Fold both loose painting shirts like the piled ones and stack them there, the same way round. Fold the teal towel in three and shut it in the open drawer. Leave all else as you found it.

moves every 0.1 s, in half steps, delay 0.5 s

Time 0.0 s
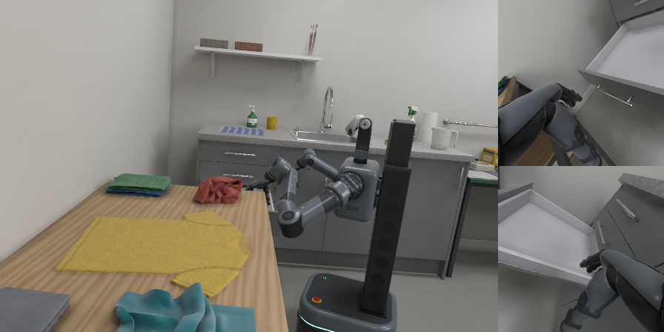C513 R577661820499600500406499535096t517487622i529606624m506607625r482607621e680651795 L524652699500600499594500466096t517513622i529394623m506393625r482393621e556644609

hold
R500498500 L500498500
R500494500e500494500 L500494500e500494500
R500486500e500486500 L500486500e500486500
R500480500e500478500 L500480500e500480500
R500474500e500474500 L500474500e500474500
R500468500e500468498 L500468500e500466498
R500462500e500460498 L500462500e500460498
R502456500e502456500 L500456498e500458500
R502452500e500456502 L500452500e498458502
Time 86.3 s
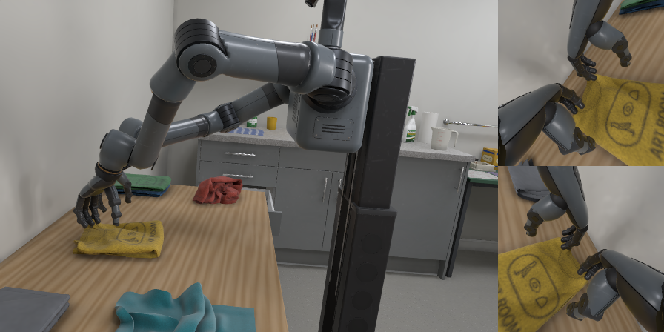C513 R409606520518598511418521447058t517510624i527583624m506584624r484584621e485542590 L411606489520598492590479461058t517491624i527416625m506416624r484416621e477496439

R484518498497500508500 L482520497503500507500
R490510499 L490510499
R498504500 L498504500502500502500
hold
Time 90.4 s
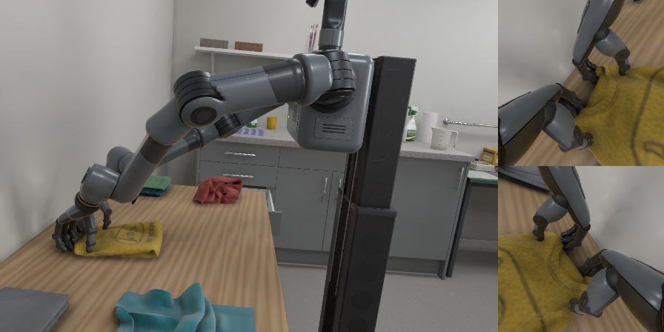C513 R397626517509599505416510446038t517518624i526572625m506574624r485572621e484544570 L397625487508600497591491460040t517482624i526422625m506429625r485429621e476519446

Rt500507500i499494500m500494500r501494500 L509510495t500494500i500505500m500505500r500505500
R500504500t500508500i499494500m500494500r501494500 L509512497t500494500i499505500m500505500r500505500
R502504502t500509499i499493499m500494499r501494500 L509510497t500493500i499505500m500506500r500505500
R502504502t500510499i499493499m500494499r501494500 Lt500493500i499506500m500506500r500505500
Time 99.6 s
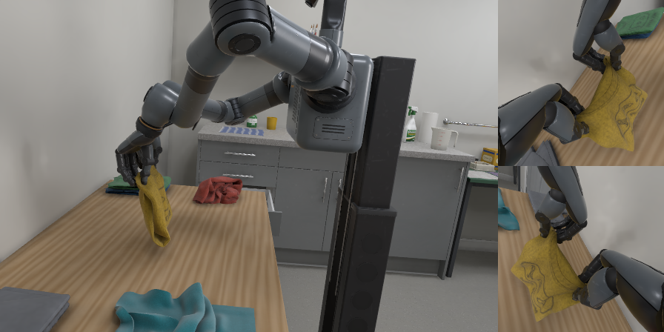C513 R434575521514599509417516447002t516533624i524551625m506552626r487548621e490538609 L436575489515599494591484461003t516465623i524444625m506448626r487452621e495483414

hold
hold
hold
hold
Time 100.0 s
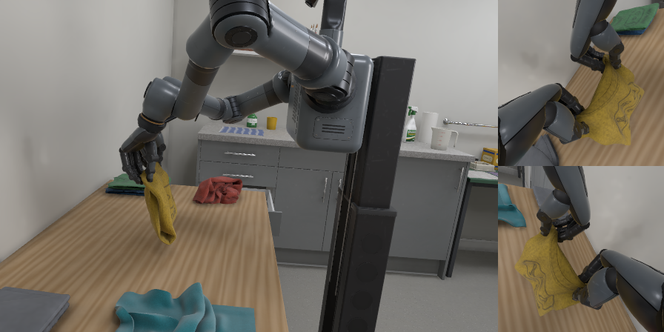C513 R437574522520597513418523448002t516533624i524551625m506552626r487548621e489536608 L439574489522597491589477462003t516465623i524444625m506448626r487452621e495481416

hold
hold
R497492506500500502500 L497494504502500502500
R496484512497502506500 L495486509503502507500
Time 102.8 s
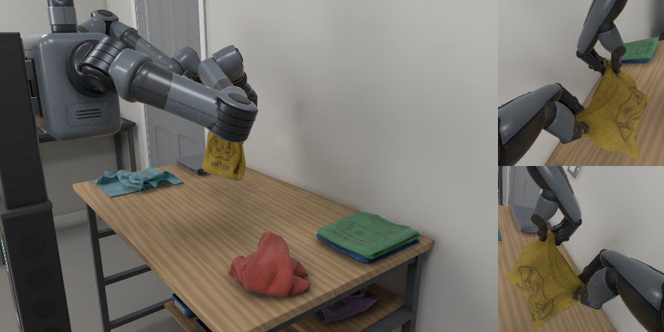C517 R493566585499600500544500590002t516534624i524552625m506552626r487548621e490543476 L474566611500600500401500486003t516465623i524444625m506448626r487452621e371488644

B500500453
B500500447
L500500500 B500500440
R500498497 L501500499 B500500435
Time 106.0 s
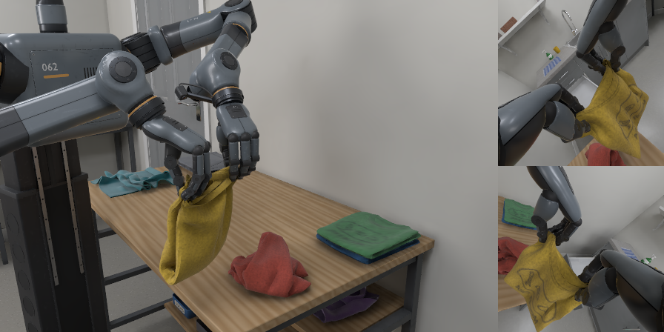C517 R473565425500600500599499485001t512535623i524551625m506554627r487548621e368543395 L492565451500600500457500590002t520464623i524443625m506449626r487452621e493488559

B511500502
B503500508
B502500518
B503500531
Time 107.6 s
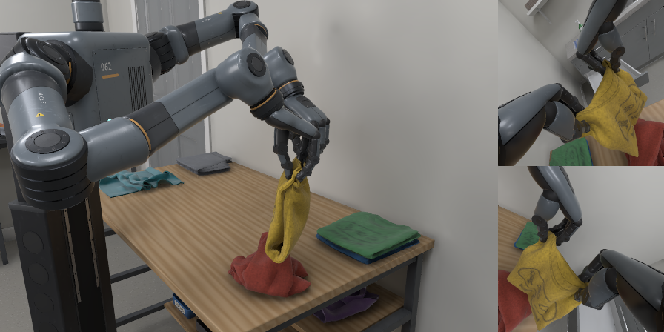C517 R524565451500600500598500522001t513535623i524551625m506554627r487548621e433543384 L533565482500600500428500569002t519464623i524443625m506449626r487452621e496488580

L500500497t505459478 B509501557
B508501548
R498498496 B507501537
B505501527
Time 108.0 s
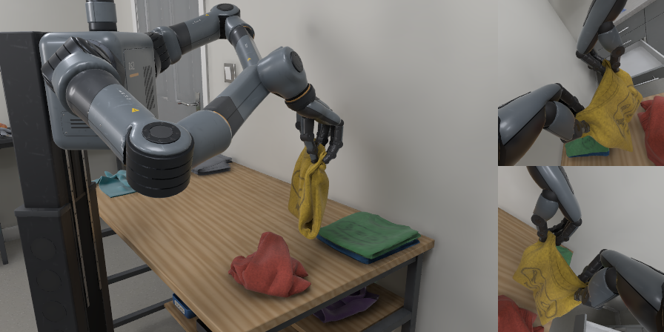C517 R538566477500600500591500541001t513535623i524551625m506553627r487548621e466543395 L540566509500600500415500553002t518464623i524443625m506448626r487452621e481488600

L500498497t505459477 B502500516
R500500494 L498498496
L498498496
hold
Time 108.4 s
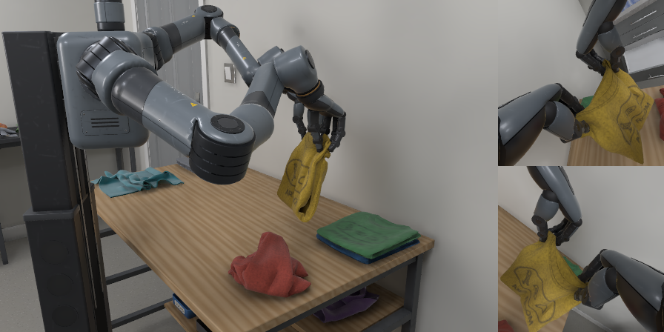C517 R544566503500600500582500558001t513535623i524551625m506553627r487548621e488543407 L540566535500600500407500536002t518464624i524443625m506448626r487452621e467488612

hold
hold
hold
hold
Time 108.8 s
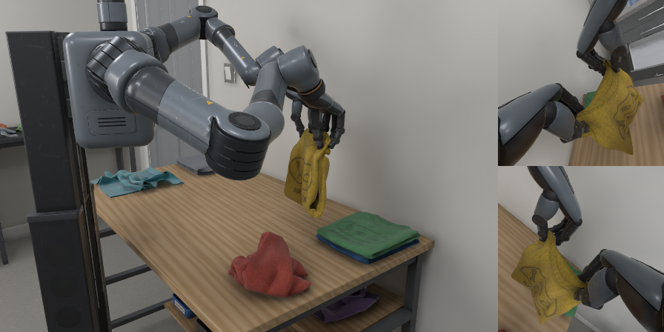C517 R545566508500600500579500561001t514535624i524551625m506553627r487548621e494543412 L540566540500600500405500532002t518464623i524443625m506448626r487452621e462488615

hold
hold
R500500500 L500500500
hold
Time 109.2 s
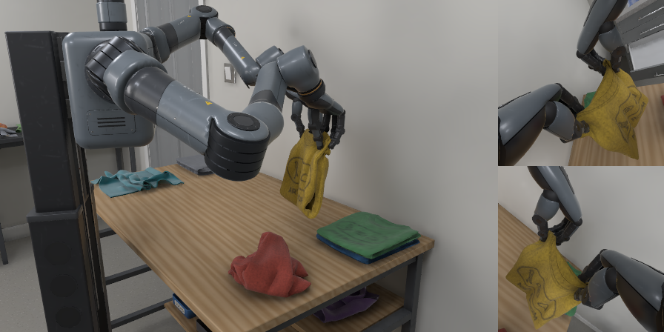C517 R545566508500600500579500561001t514535624i524551625m506553627r487548621e494543411 L540566540500600500405500532002t518464623i524443625m506448626r487452621e462488615

hold
R507498498500498500500 L503498497500498500500
R515496495500494500500 L508496494500494500500
R521494492500492500500 L514496491500492500500
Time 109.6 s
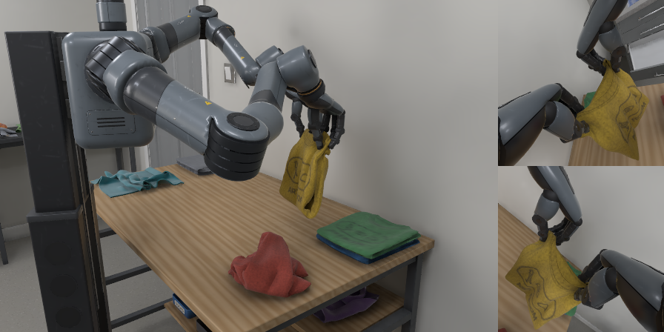C517 R545566508500600500579500561001t514535624i524551625m506553627r487548621e494543411 L540566540500600500405500532002t518464623i524443625m506448626r487452621e462488615

R525494491500492500500 L515496490500490500500
R528494491500490500500 L517494488500490500500
R530494492501490501500 L517494488500490500500
R532492492501490501500 L517494485500488500500
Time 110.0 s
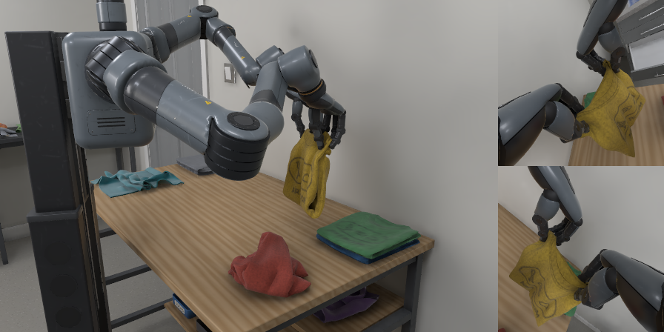C517 R546566508500600500579500562001t514535624i524551625m506553627r487548621e494543411 L540565539500600500405500531002t517464623i524443625m506448626r487452621e463488614

R534492491500488500500 L518492487500488500500
R535492489500488500500 L519492485500488500500
R535492489501488499500 L521492484500488500500
R535492489501488499500 L521492484500488500500
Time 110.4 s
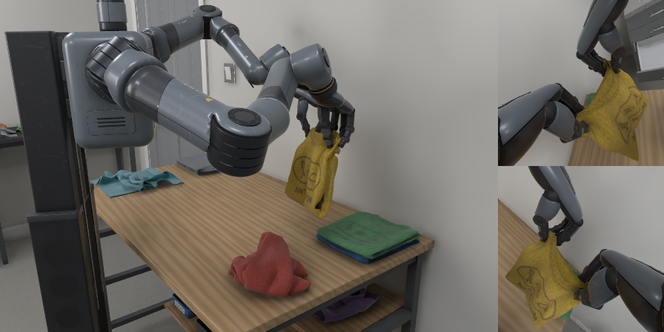C517 R551565506500600500574500567001t514535624i524551625m506553627r487548621e494541411 L544564537500600500403500524002t517464623i524443625m506448626r487452621e466488612

R535492489500488500500 L519492485501486499500
R535492489500488500500 L519492485501486499500m500518490
R534492491500488500500 L519494485500488500500
R531492491501490501500 L520494488500488500500
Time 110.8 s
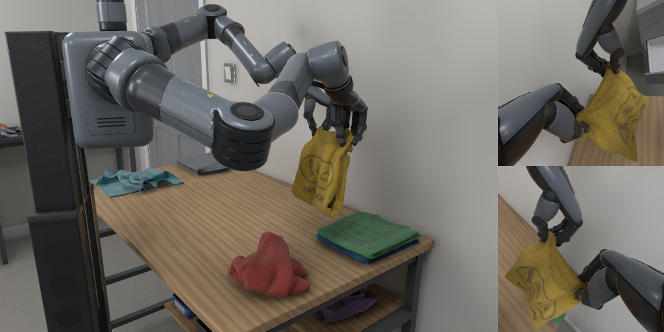C517 R559563504500600500569500573001t514535624i524551625m506553627r487548621e496539412 L548563534500600500401500515002t517464623i524443625m506448627r487452621e470488608

R529492489500490500500 L518494487500490500500
R527494490500490500500 L517494488500490500500e512494479
R524492492500492500500 L513494490500490500500e511494480
R521492495501494499500 L511496491500492500500e510496484
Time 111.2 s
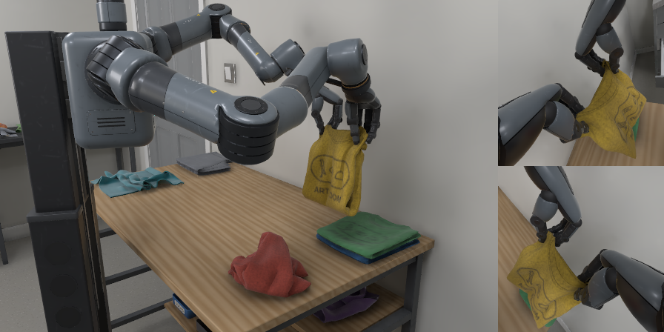C517 R566562502500600500562500579001t514535624i524551625m506553627r487548621e498537414 L553561530500600500400500505002t516464623i524443625m506447627r487452621e475488603

R518494495501494499500 L510496493500494500500
R510498496500496500500 L506498497500496500500
R503498497 Li498525488
hold
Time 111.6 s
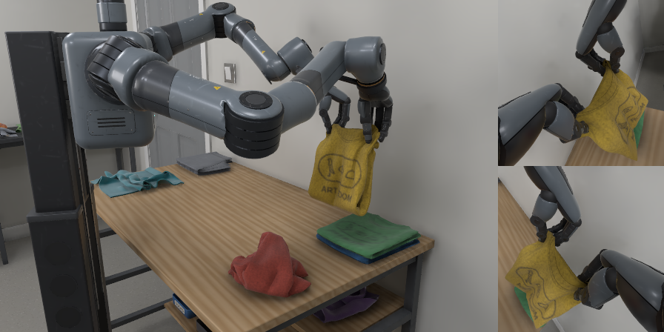C517 R573561500500600500556500583001t514535624i524551625m506553627r487548621e500535417 L557560528500600500400500497002t516464623i524443625m506447627r487452621e478487598

hold
hold
R500504500 L499504501
R501514499e500510497 L499514501e499514501
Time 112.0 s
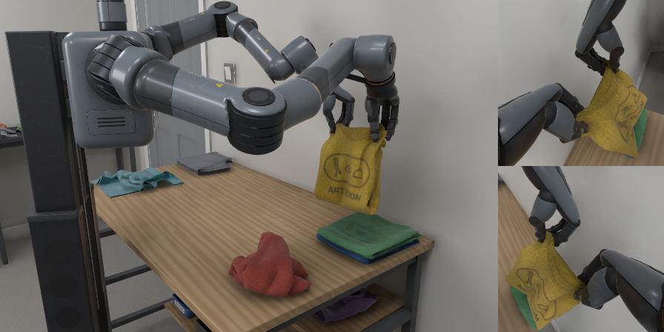C517 R576560499500600500553500585001t514535624i524551625m506553627r487548621e502534419 L559560526500600500400500493002t516464623i524443625m506447627r487452621e480487595

R501528499e501524499 L500528500e499528501
R500540500e500538500 L500540500e499540501
R500550500e499546499 L500550500e501546501
R499552499e499548499 L499554501e501548501
R499544499e500544500 L499546501e500544503
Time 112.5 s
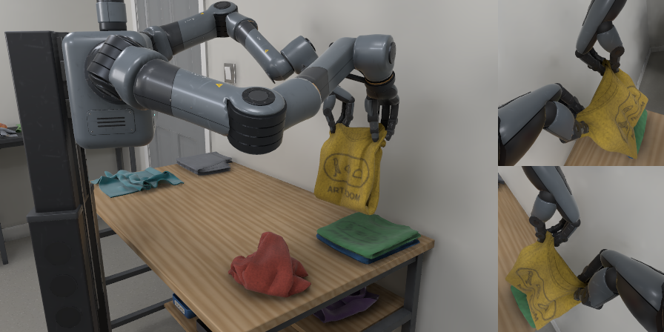C517 R576560499500600500553500585001t514535624i524551625m506553627r487548621e502534419 L559560527500600500400500493002t516464623i524443625m506447627r487452621e480487595

R500538500e500540500 L497540500e499540501
R500540500e500540500 L497540500e499540501
R500540500e500540500 L499540501e499542501
R501540499e500540500 L500540500e499542501
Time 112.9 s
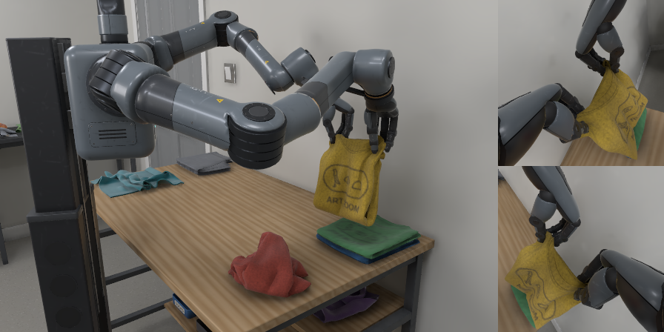C517 R576569499500600500553500585001t514535624i524551625m506553627r487548621e502542418 L559568526500600500400500493002t516464623i524443625m506447627r487452621e481495595

R501540499e500542500 L500542500e499542501
R499540499e500542500 L499542501e499542501
R499536499e500540500 L499536501e499538501
R500526500e501534501 L499526501e496532502
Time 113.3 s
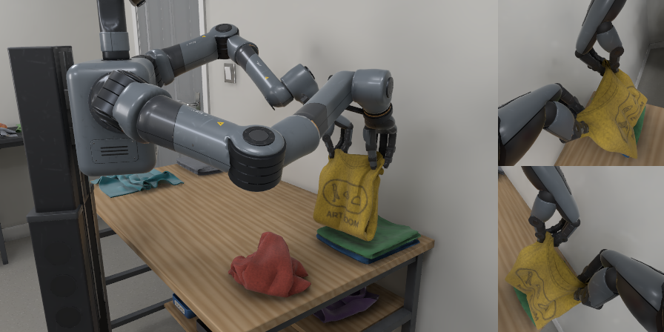C517 R576578499500600500553500585001t514535624i524551625m506553627r487548621e501551418 L558578526500600500400500493002t516464623i524443625m506447627r487452621e481505595

R500512500e503518500 L500512500e497518500
hold
hold
hold
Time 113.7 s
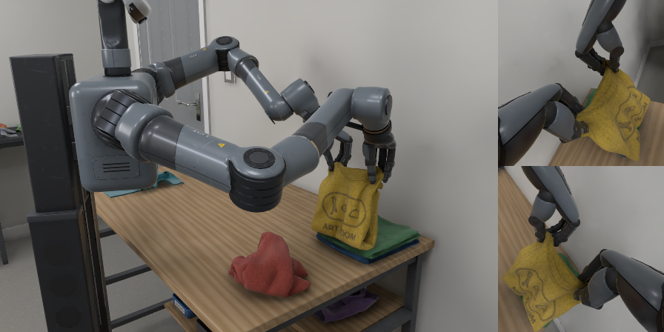C517 R576587499500600500553500585001t514535624i524551625m506553627r487548621e501560418 L559587526500600500400500493002t516464623i524443625m506447627r487452621e481514595

hold
hold
R507504504 L504504507
R513506510 L512508511
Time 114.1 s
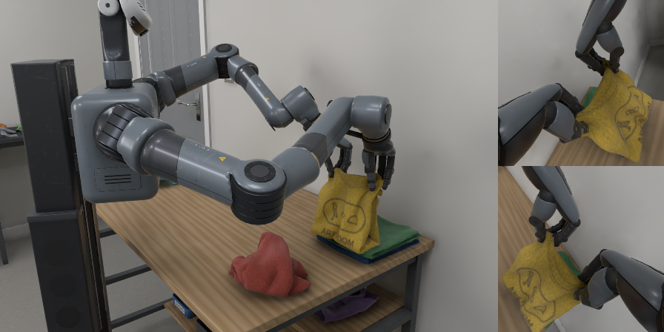C517 R576591499500600500553500585001t514535624i524551625m506553627r487548621e502565418 L559591526500600500400500493002t516464623i524443625m506447627r487452621e480518595

R517510514 L516512515
R519512515 L519514518
R522512515 L522514518
R523514516 L520516517
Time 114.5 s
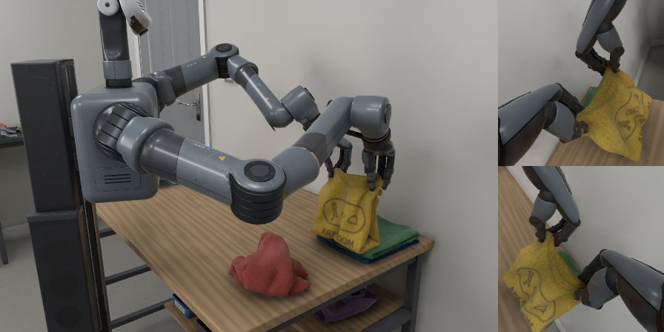C517 R576591499500600500553500585001t514535624i524551625m506553627r487548621e502565418 L559591526500600500400500493002t516464623i524443625m506447627r487452621e480518595

R523518516 L522518518
R522520518 L523522519
R523520516 L523524519
R524522518501502499500 L523526519
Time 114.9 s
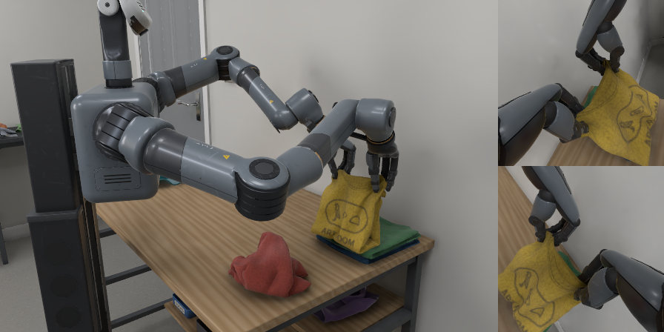C517 R580593502500600500553500585001t514535624i524551625m506553627r487548621e504565422 L562593530500600500400500493002t516464623i524443625m506447627r487452621e481520596

R524526518 L523528519
R523528516503502497500 L523530519e507514496
R523528516503504497500 L524530518e507512493
R523532516 L523532516
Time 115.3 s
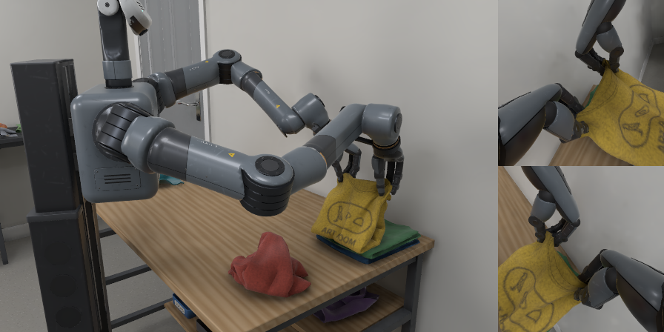C517 R585598506500600500553500585001t514535624i524551625m506553627r487548621e506565428 L567597534500600500400500493002t516464623i524443625m506447627r487452621e482523596

R523532514501504499500 L520534517
R520530514503504497500 L520534517
R517532514 L519534515
R516532510501502499500 L516534512
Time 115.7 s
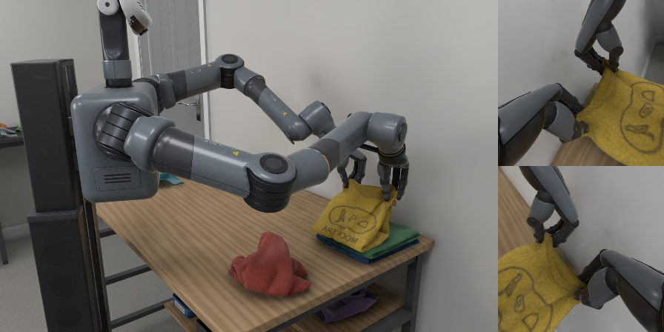C517 R590603510501600501555498584001t514535624i524551625m506553627r487548621e507566434 L572603538500600500400500493002t516464623i524443625m506447627r487452621e483526595

R516530510 L514534511
R514532508501502499500 L513534510
R514530508 L512532511
R512528508501500499500 L510532510
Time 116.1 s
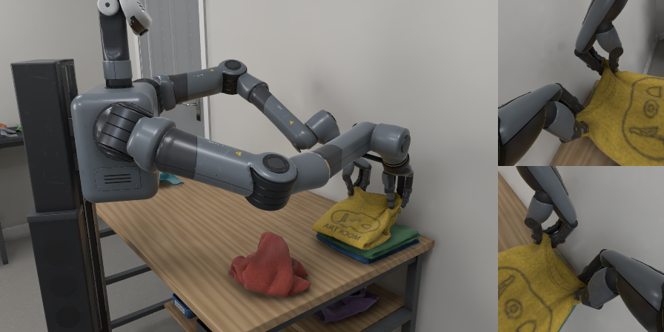C517 R594611514502600502557497582001t514535624i524551625m506553627r487548621e508568440 L577610541500600500400500493002t516464623i524443625m506447627r487452621e485531593

R510526507 L510528507e504516493
R507524504501502499500 L507526507e505514491
R507522504 L507524507e501510496
R506520503 L506522506
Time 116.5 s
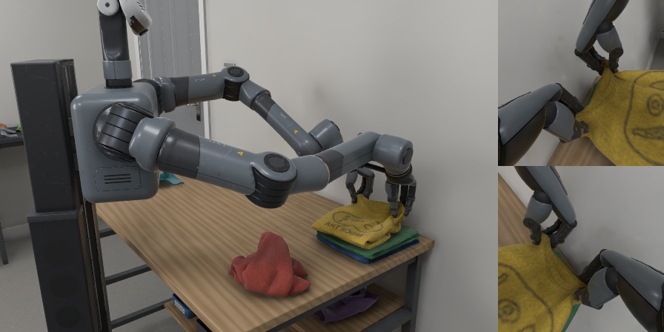C517 R598618516502600503558496581001t514535624i524551625m506553627r487548621e508569446 L580617543500600500400500493002t516464623i524443625m506447627r487452621e487536592

R503512503 L503514503
hold
hold
R503504500 L501506501m500518490
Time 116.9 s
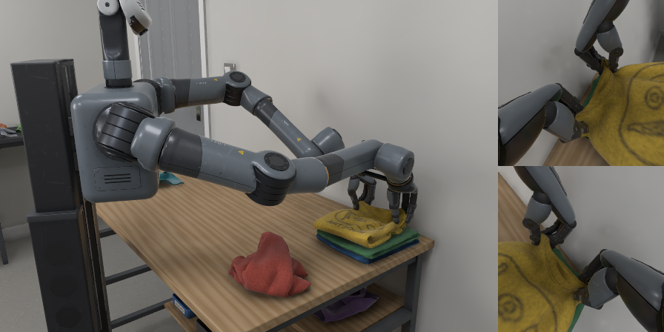C517 R599623517503600504558495581001t514535624i524551625m506553627r487548621e508570451 L582622545500600500400500493002t516464623i524443625m506447627r487452621e488540590

R504502501t507532485i499483491m500491493r499506501 L503504503t505470485i499516492m500510493r499494501
R504500501t504506496i501507500m500508497r499515501 L503502503t502495497i500497498m500490499r499486501
R503500503t503485500i502520500m500517498r498523500 L504502504t501516500i502482500m500479498r498477500
R504500504t503479501i502523499m500520499r498523499 L504500501t501521501i502481500r498475500
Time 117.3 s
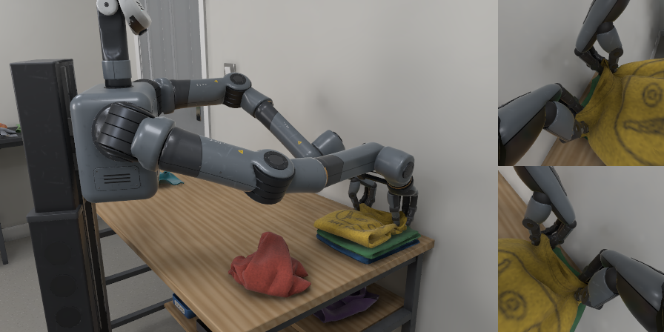C517 R600625518503600504559495581001t514535623i524551625m506553627r487548621e508570453 L583625545500600500400500493002t516464623i524443625m506447627r487452621e488541590

R503498506t501476501i502522498m500517499 L503498500t500523501i502483500m500484499r499485499
R502496504t501483500i501510499m500508500 L503496500t500516500i501494500m500493500r499493499
R501496501t500489499i500501500m500502500 L503496500t500508500i500499500m500497500
R501496501 Lt500499500i500502500
